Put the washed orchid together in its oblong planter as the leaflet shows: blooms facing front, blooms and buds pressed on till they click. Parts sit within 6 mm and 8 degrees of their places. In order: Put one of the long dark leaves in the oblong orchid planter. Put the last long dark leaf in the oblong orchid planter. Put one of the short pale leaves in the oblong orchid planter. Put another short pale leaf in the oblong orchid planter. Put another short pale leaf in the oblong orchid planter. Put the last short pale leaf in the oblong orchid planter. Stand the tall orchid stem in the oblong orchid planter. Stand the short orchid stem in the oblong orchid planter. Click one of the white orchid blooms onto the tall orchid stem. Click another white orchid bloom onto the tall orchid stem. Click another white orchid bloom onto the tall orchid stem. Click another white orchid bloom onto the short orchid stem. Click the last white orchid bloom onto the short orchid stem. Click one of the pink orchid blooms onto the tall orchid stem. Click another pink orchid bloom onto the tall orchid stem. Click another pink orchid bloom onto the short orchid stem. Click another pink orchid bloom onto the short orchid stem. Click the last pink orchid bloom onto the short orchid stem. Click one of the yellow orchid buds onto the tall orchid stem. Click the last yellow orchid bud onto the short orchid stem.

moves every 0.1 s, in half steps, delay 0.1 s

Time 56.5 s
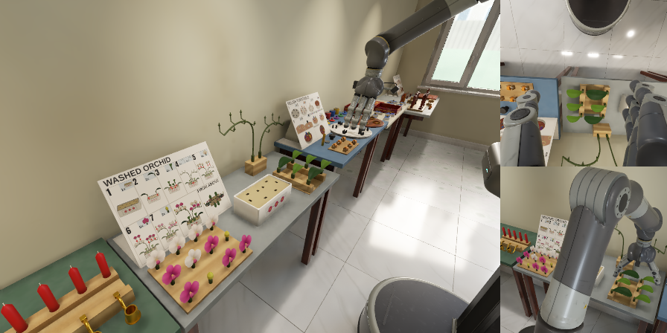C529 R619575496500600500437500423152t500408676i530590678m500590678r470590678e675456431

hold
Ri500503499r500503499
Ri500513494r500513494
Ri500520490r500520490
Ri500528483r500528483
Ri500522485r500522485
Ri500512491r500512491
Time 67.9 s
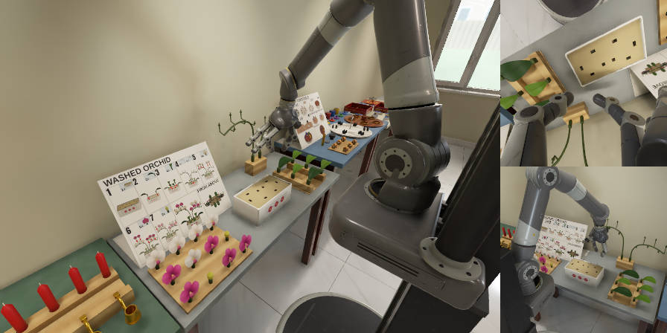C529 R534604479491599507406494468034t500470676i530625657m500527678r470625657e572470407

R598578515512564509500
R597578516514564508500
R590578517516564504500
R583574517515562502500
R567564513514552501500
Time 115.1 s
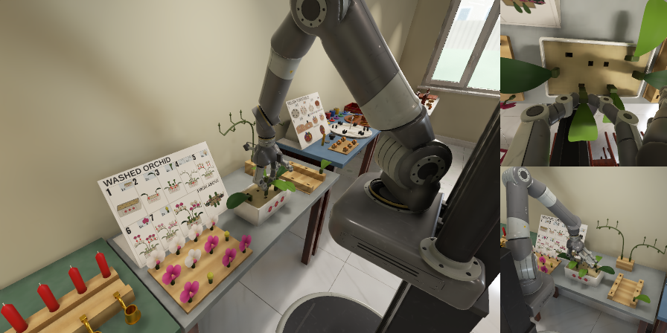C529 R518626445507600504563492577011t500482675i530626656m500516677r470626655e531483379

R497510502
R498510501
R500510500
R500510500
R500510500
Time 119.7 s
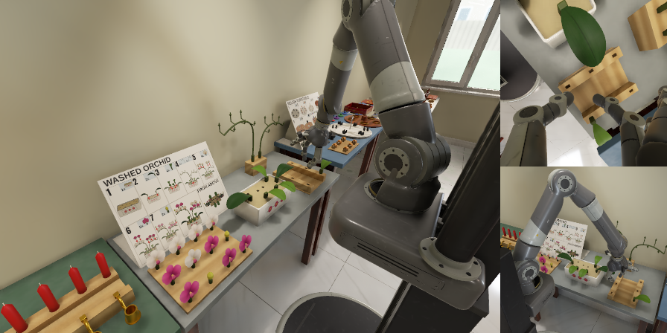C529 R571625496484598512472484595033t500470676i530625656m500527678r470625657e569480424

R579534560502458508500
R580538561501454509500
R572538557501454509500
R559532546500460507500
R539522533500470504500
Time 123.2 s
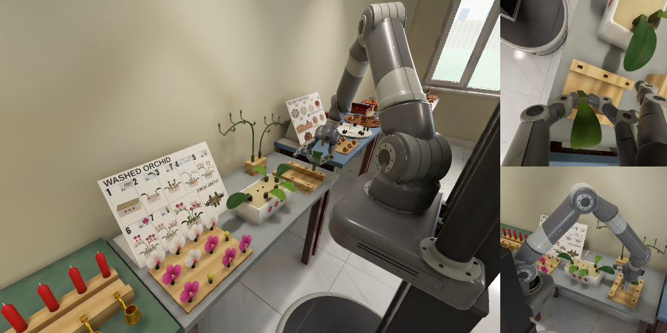C529 R578627500473596489409479536011t500481675i530598676m500515677r470599675e588491441

R412466420496456498500
R405470422496456498500
R403472426497458499500
R400476432499458498500
R396482437501458497500
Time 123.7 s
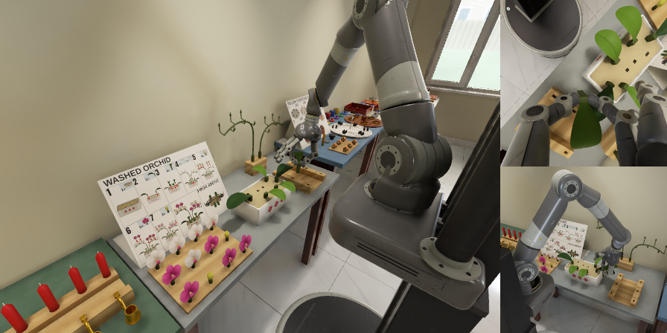C529 R553618478482596478402481496011t500481675i530598676m500515677r470597676e578480428

R389490441502458499500
R388496447501458502500
R388502451501456502500
R388510451501456502500
R393518451502456503500
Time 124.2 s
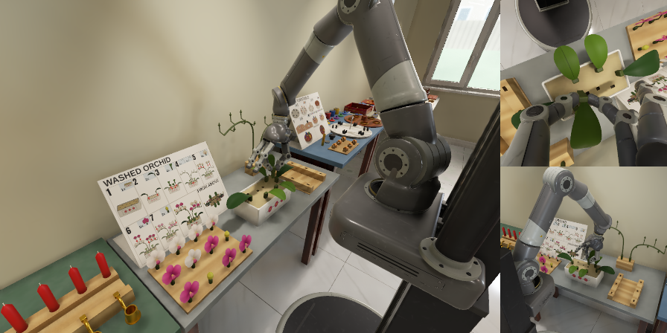C529 R523617463492596475412482456011t500481675i530598676m500515677r470597676e566479422

R401524450502458503500
R418526459502462503500
R439528469502468503500
R466526483501480502500
R486520492
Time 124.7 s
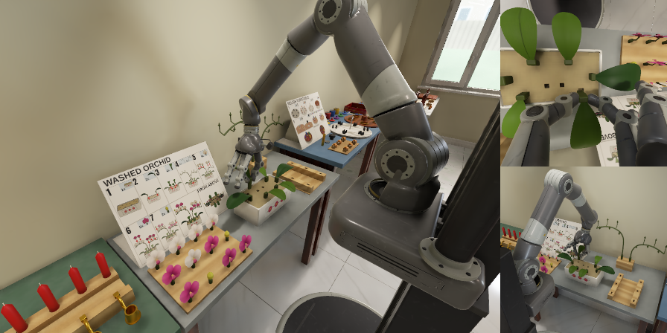C529 R501624452500597475433481428011t500481675i530598676m500515677r470597676e553486423

R497510499499498503500
hold
R501500502
hold
Ri500509494r500508495
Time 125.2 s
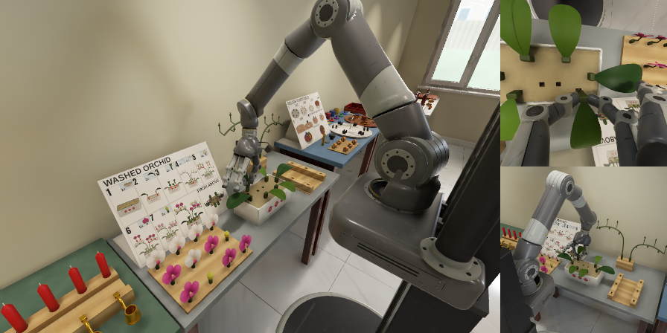C529 R500626451500597474435480426011t500481675i530598676m500515677r470597676e552488424

Ri500516490r500517489
R500500500502500499500i500517489r500517489
Ri500517488r500517488
Ri500515488r500513490
Rr500510492
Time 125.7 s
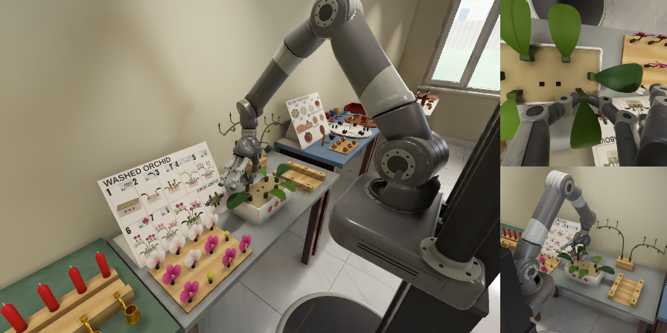C529 R500626451500597475435481426011t500481675i530619662m500515677r470617663e551488424

Rr500507494
hold
hold
hold
R502502499
R502506499e493502497
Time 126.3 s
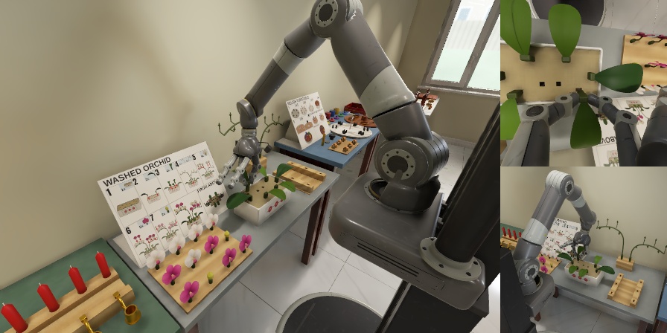C529 R500626451500597475435481426011t500481675i530626656m500515677r470626655e551488424

R502510499
R500510500
R500510500
R500510500
R500510500
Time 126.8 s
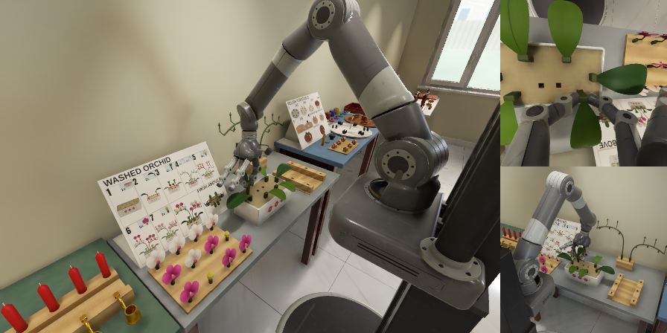C529 R500629451500597475435481426011t500481675i530626656m500515677r470626655e550489424

R498510501
R498510501499500498500
R499510498
R499510498501500497500
R500510500
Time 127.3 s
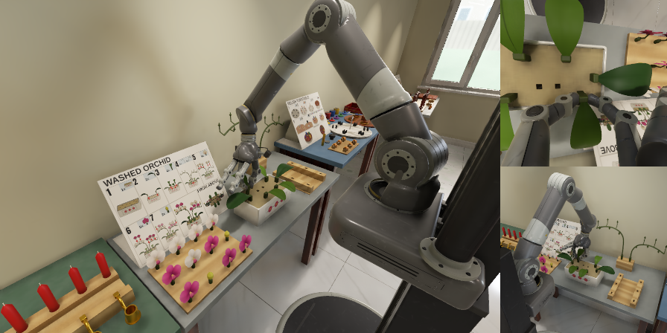C529 R500632451501597475435481426011t500481675i530626656m500515677r470626655e548491426

R498510501
R500510500
R500510500499500498500
R500510500
R500510500
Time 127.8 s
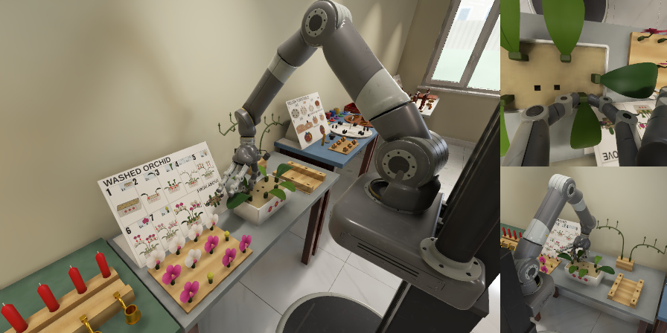C529 R499635451503597474435482426011t500481675i530626656m500515677r470626655e547493427

R500510500
R500508500
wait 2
R500500500t500515494m500477489
R500498500t500499500m500499500
Rt500499500m500501500
Rt500498500m500502500
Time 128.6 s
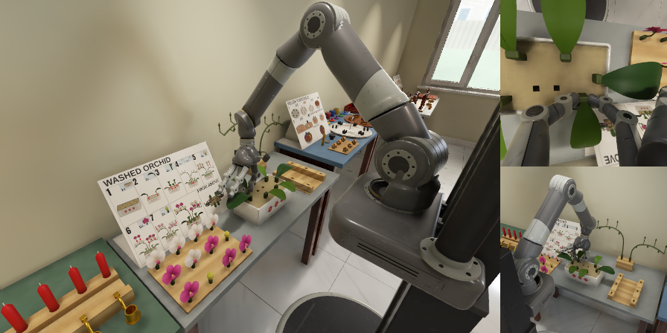C529 R499636451503597475435482426013t500480675i530626656m500516678r470626655e546494427

Rt500497500m500503500
R500496500t500497500m500503500
R500482500t500497500
R502466499t500499500i500499500m500503500r500500501
R503458501500504500500t500499500i500499501m500503500r500499501
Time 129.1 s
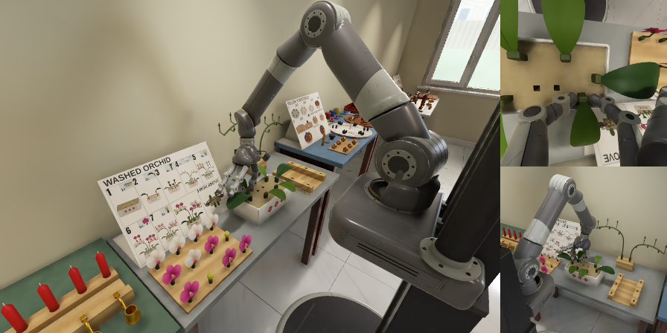C529 R499634451503597474435482426021t500476675i530626656m500520678r470626655e547493427

R505458504500510500500
R507466512502526499500t500499500
R512472516503542498500i500499501r500503497
R514470519504556495500r500503497
R517466525506566494500r500504496
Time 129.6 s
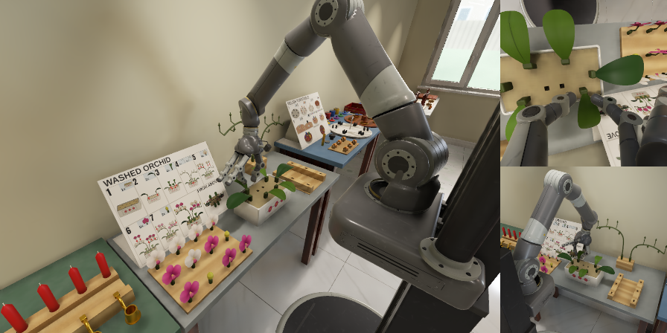C529 R501624454498597476421484440025t500475675i530625656m500523678r470622660e552486422

R518466526506570494500
R517466527506570494500
R517468527505570492500r500503497
R517468527504570491500
R515470528501570490500e492488472
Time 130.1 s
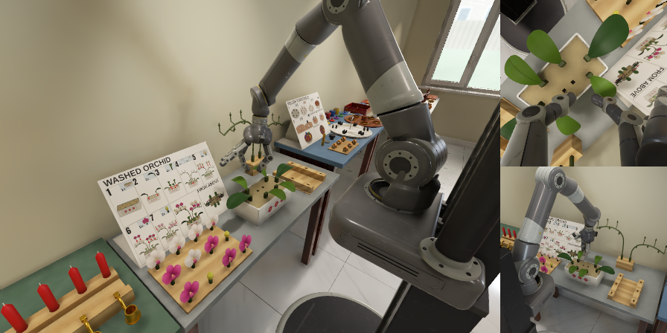C529 R506615461491599485400491502025t500475675i530625657m500523678r470622660e555479414

R513470529499570491500e490492476
R513472529499570491500r500503497
R514472531499570491500
R513470532498570492500
R513470532496570493500r500503497
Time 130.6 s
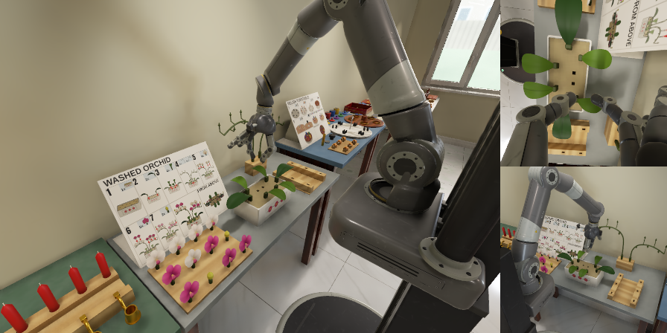C529 R510607470492599491424499565025t500475675i530625657m500523678r470620661e554477408

R513472532495570491500
R511472533495570491500r500503497
R509472534494570494500r500503497
R509472534492570495500r500503497
R509472537491570496500r500503497
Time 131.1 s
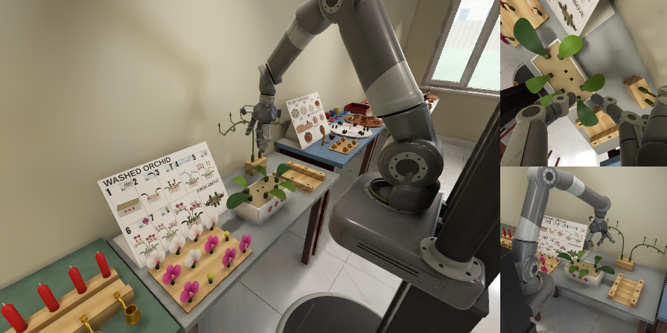C529 R513598479493599492483507598025t500475675i530625657m500523678r470618663e551478407

R507472538492570498500
R508472540493570500500
R506470541493570500500
R502470541491572501500r500506495
R500472542492572502500
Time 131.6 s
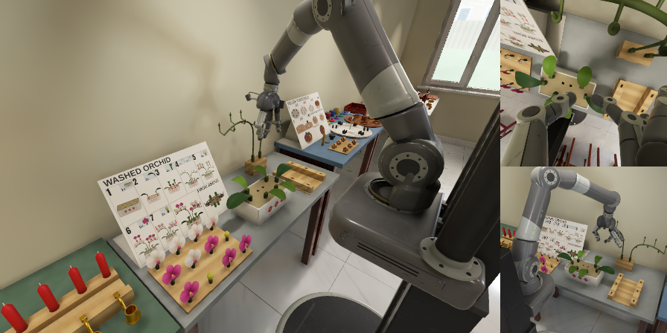C529 R515590490488599490550515586025t500475675i530625657m500523678r470616665e548481410

R498472543495570503500e483514506
R497474542493570504500r500505496
R492476540494570506500r500505496
R490478541496572505500r500505496
R485478540497572507500r500504496
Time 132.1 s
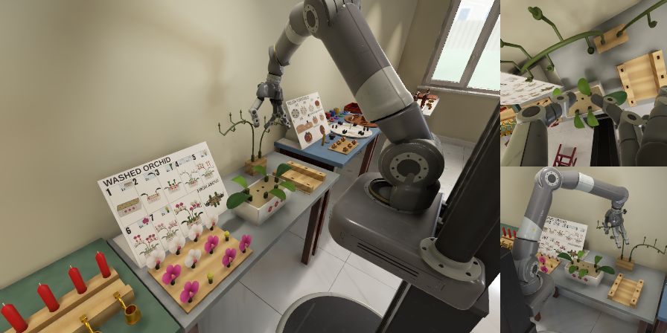C529 R514583501479598494592521532025t500475675i530625657m500523678r470621661e543485412

R478482537499570505500
R475486536499572505500r500503497
R471490534499572505500
R469494530501570506500r500503497
R469498526503566505500r500504496
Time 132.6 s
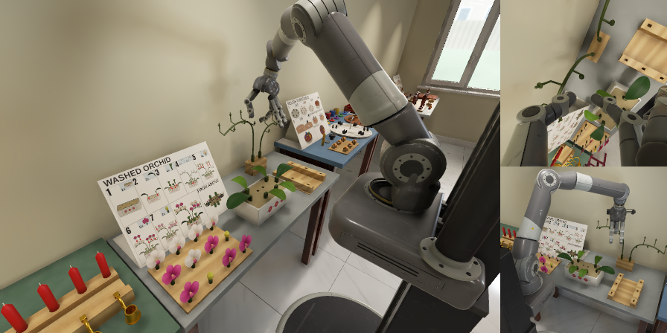C529 R508578512475597508590526465025t500475675i530625657m500523678r470622660e536490411

R472500519502556503500
R477500516501544502500r500503497
R484500512501530502500e472524489
R493500507501518502500
R495500503r500503497
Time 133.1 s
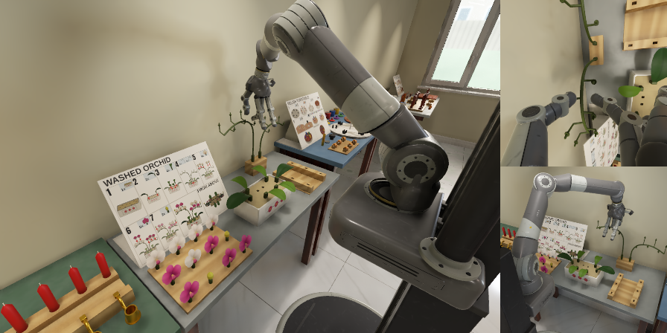C529 R501578518479596520562529427025t500475675i530625657m500523678r470621661e526497407

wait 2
Rr500503497
hold
Rr500503497
Rr500506494
Rr500507494
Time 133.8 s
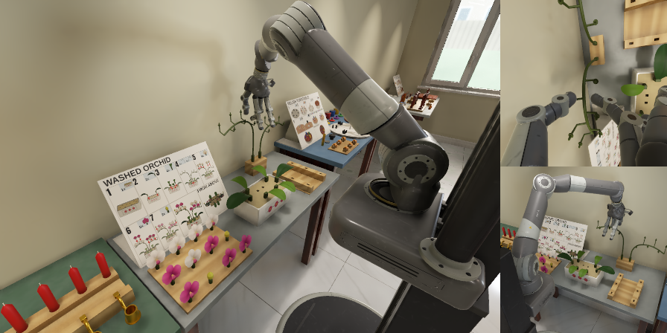C529 R500578518479596521560529425025t500475675i530625657m500523678r470618663e525498407

R500502500t500503500m500496500
R499510503t500504500m500495500
R499522505m500495500
R495530508t500504500m500495500
R494532509t500504500m500495500
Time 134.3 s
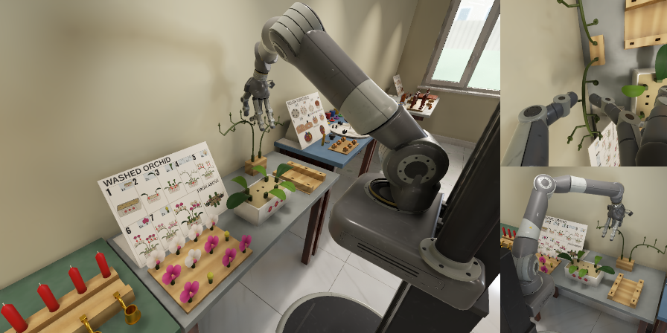C529 R500580519479596521560529426018t500478675i530625657m500519678r470624658e524499407

R495526508m500495500
R498516504t500504501m500495500
R498508501t500504501m500495500
Rt500504500m500495500
Rt500505500m500495500
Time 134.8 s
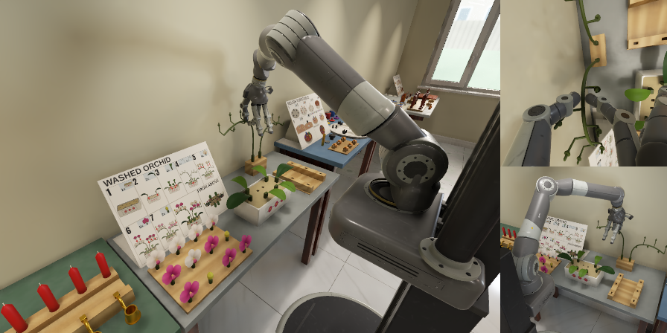C529 R499586520479596521560529425006t500483676i530625657m500512678r470624657e523502409

Rt500511495i500498502m500484492r500499501
Rt500521489i500494505m500468481r500495504
Rt500529483i500492507m500457470r500491507
Ri500492506r500492507
Rt500528484i500492506r500492506
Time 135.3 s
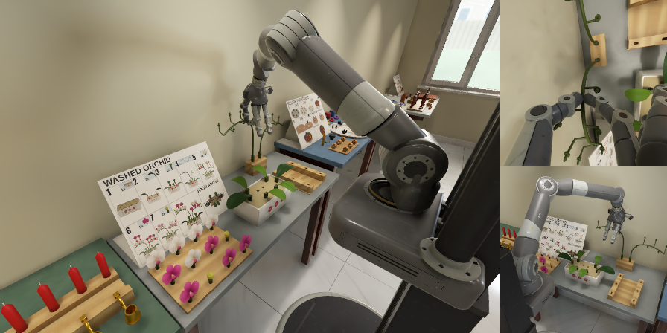C529 R499586520479596521560529425000t500486675i530619662m500509677r470618663e523502409

R499498498i500492506r500492506
R499490498t500528485i500492505r500492505e499490498
R499476498i500492505m500458471r500492505e499476498
R493464497t500523488i500493504m500465477r500493504e499464498
R494450501t500523487i500492504m500464475r500493504e501458497
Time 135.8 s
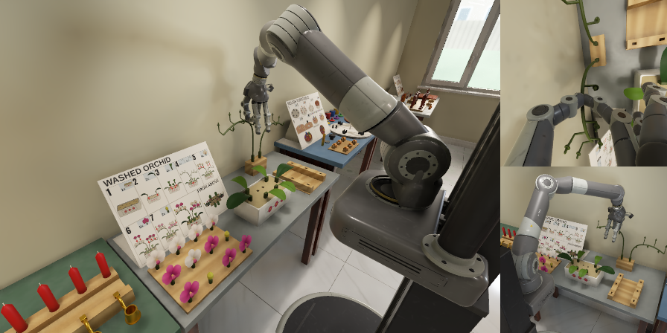C529 R499582520479596521560529425000t500491673i530607670m500504675r470606671e523499409

R500448500i500493504m500464476r500494503e502456499
R502502499i500494503m500463475r500495503e498498501
Rt500524486i500495502r500496502e498522501
Rm500462474r500496501
Ri500497501r500498501
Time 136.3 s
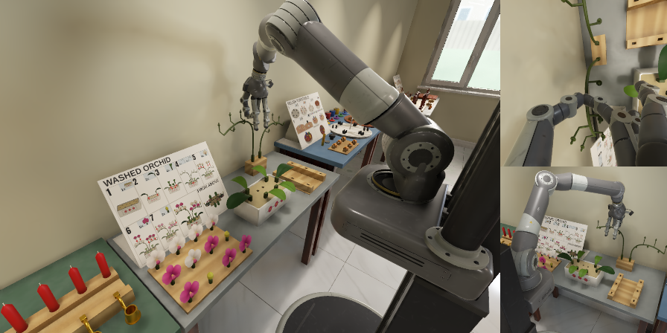C529 R498579520479596521560529425000t500490674i530597675m500505676r470598675e523495409

Rt500524486m500462474r500498501
Rt500524486m500463474r500498501
R500502500t500518489i500504498m500471480r500502498
R505500497t500501497i500515492m500493494r500515491
R507500493t500485501i500522487m500516502r500522487
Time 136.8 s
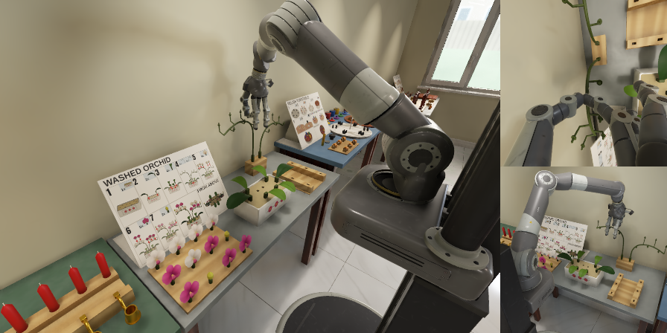C529 R499578520479596521560529425000t500489674i530597675m500506676r470597675e523495409

R506500494t500482502i500520487m500522503r500518489
R505500497i500515489m500520504r500514490
R505500497i500510492m500510502r500510492
Rt500497501
Rt500500501
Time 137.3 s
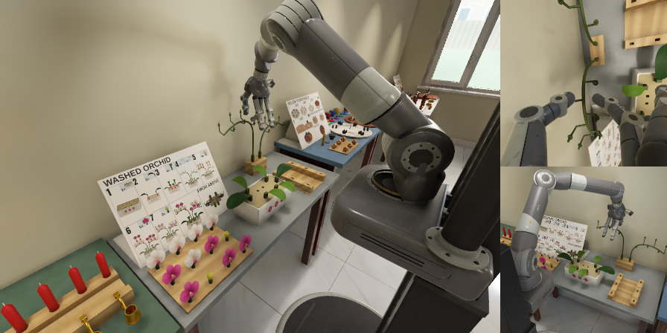C529 R500579519479596521560529425031t500472675i530623658m500526678r470622659e523494408

Rm500499500
hold
Rt500501500
Rt500501500m500499500
Rt500501500
Rt500501500
Rt500502500m500499500
Rt500501500
Rt500502500m500497500
R499508503t500505500m500494500
R494522506
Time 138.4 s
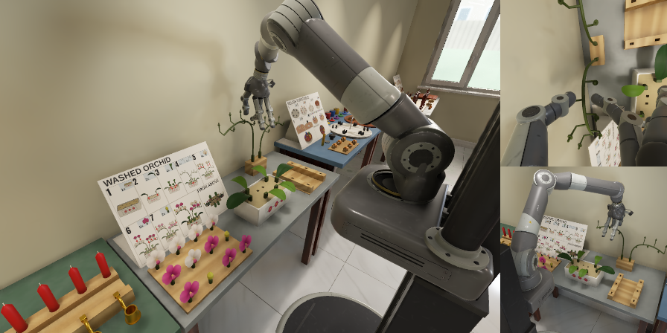C529 R500579519479596521560529425025t500474676i530624657m500523678r470624657e523494408

R491532508t500505500m500494500
R491534508t500505500m500494500
R495524503t500505500m500494500
R498512501t500505500m500494499
R500504500t500505500m500494499
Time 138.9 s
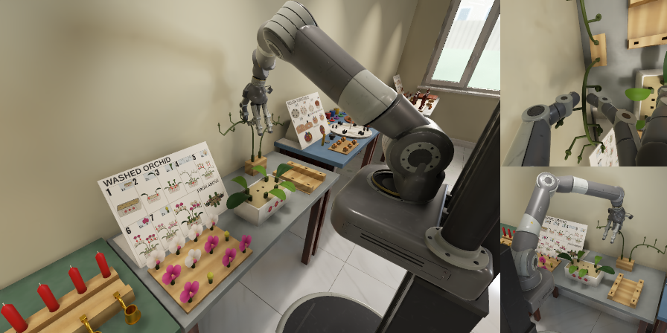C529 R499586520479596521560529425009t500482676i530625657m500514679r470624657e521497410

Rt500505500m500494500
Rt500501499m500497499
Rt500510495i500496504m500484492r500496503
Rt500518491i500493506m500472484r500493506
Rt500522489i500493506m500467480r500492506
Ri500492506m500468481r500492506
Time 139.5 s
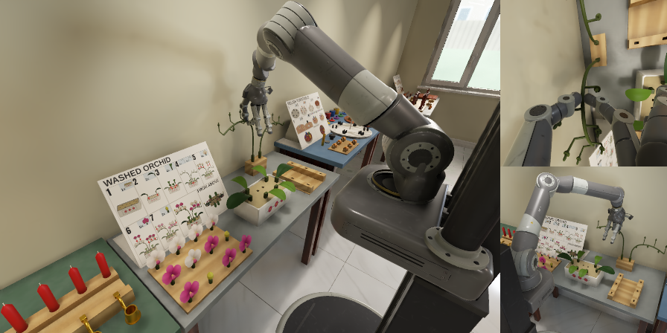C529 R499586521479596521560529425001t500485675i530622660m500510677r470621660e521498410

Rt500522489i500492506m500468481r500492506
Ri500492506r500492505
Ri500492505r500492505
Rt500519491i500493504m500470484r500493504
Rt500509497i500499500m500486494r500500501
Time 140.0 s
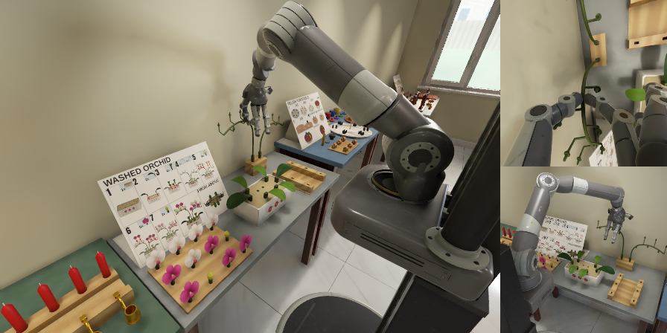C529 R499586521479596521560529425000t500486675i530610669m500510677r470608669e521498410

Rt500499500i500505497m500501500r500505497
Rt500498500m500501500
Rt500497500i500504498m500502500
Rt500496499m500503499
hold
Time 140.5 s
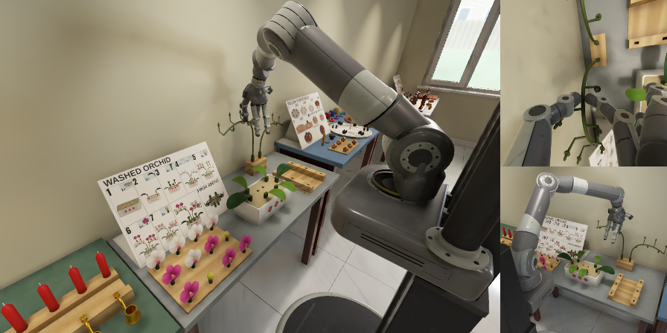C529 R499586521479596521560529425005t500483675i530612667m500512678r470611667e521498410

Rt500499500
Ri500505496m500503501r500506496
Rt500500501i500508493m500503501r500509493
R502502499t500499501i500509493m500503501r500510492
R502504499498500501500i500508494r500508494
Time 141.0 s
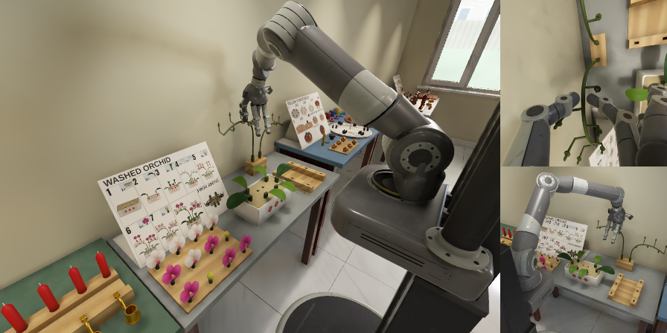C529 R499586521479596521560529425012t500481675i530616664m500516678r470616664e521498410

Ri500505496r500505496
Ri500502498
Rr500501499
hold
Ri500503497
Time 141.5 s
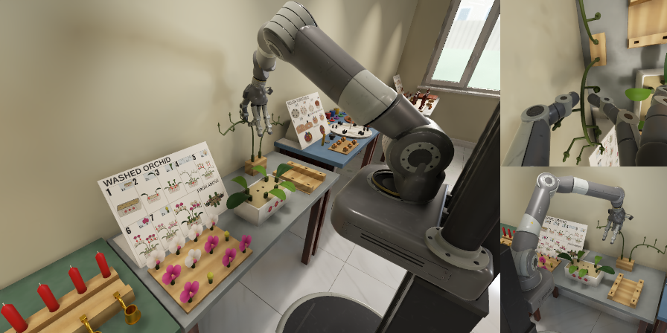C529 R499587520479596520560529425014t500480676i530622659m500518678r470624657e521498411

Rt500502500i500503497m500498500
Rt500505500m500495500
hold
Rt500505500m500495500
Rt500505500m500495500
Rt500502499m500497499
Rt500510495i500501499m500483492r500496504
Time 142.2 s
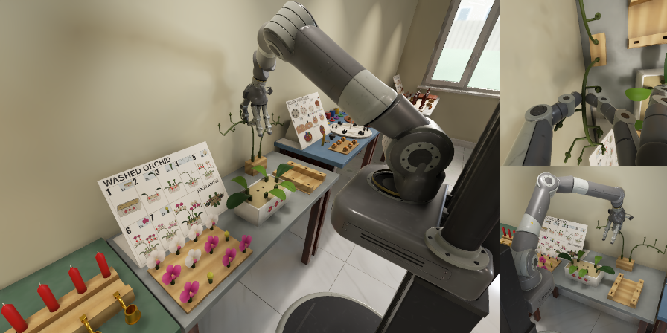C529 R499587520479596520560529425004t500485676i530621660m500513679r470624657e521498411

Rt500519490i500497502m500471483r500493506
Rt500523488i500494505m500465479r500493506
Ri500493505r500492506
Ri500495504r500492506
Ri500496503r500492506
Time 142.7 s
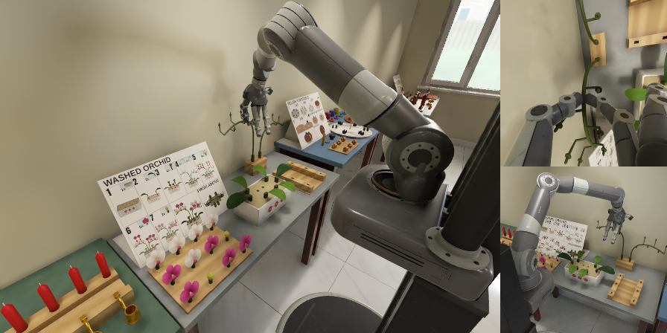C529 R499587520479596520560529425001t500487675i530612667m500511677r470616664e521498411

Ri500494504r500492505
Ri500497502r500492505
Rr500493504
Ri500499501r500493504
hold
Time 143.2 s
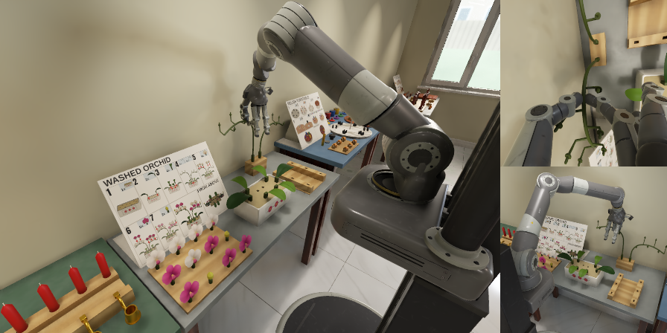C529 R499587520479596520560529425001t500487675i530608670m500511677r470604672e521498411

Rr500495502
R502494499i500501499
R502480499i500501499r500497501e499482498
R500462500r500496502e499464498
R500452500i500497502e500454500
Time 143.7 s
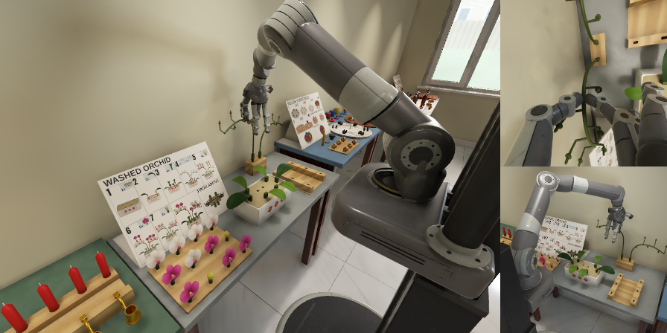C529 R499584520479596520560529425001t500487675i530607671m500511677r470598675e522496410

R500450500e502454499
R500454500e502458499
R500466500e498464501
R500482500i500501499e497474502
hold
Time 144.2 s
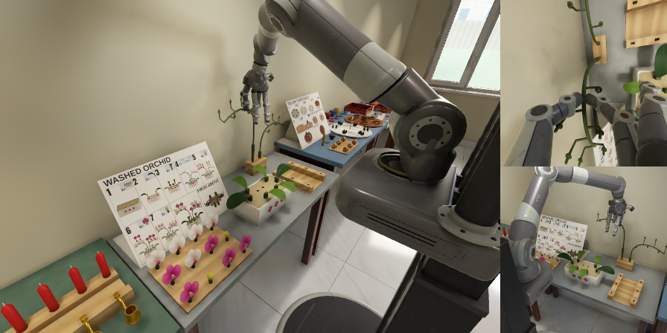C529 R499572520479596520560529425001t500487675i530604673m500511677r470594677e522484410

Ri500500499
Ri500497501
Ri500496502
Ri500494503
R500490500
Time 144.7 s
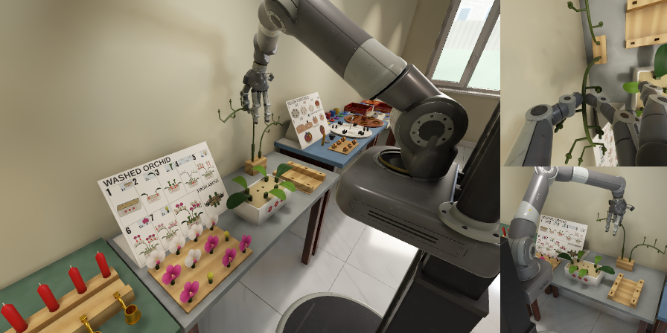C529 R499572520479596520560529425001t500487675i530602673m500511677r470594677e521483411

R500476500
R502472496i500496501
R503476489501500497500
R505476469500502493500
R507472442500504488500
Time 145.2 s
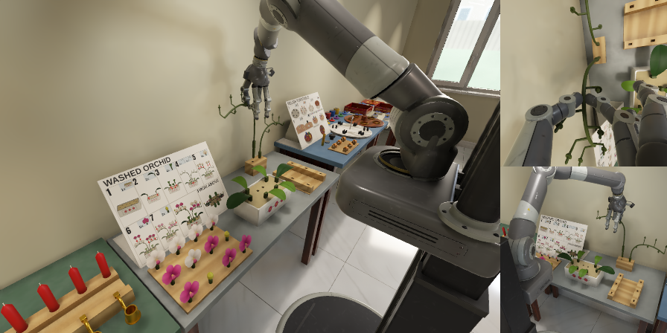C529 R499566519480596521560528425001t500487675i530595676m500511677r470594677e522481409

R512468416501504486500
R515468395501504486500
R517470386501504486500
R516470385501504486500
R512474385498502489500
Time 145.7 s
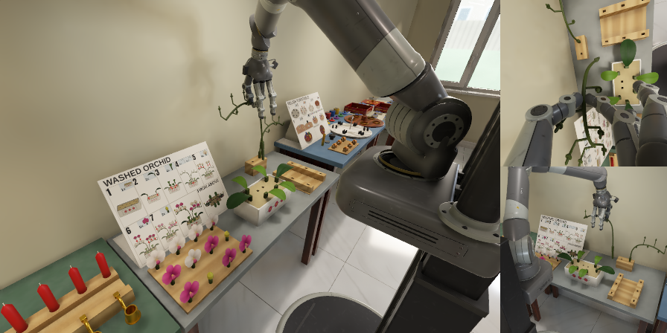C529 R503558493492597523560523423001t500487675i530595676m500511677r470594677e522471385

R508480387
R506488391497500499500
R500492392497498507500
R495496400497498511500
R494500414497496514500
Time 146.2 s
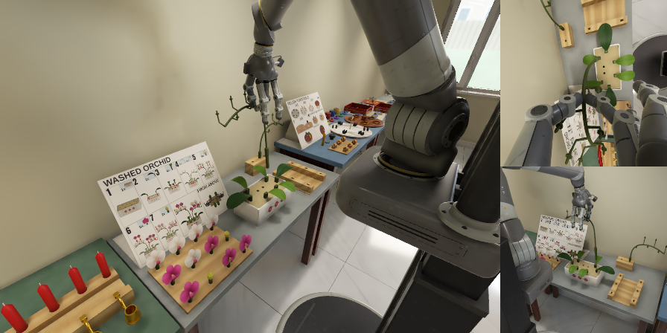C529 R504554462490597522560524424001t500487675i530595676m500511677r470594677e532463356

R495506435496496512500
R496514455496498509500
R497528472498498508500
R497546483
R500548493
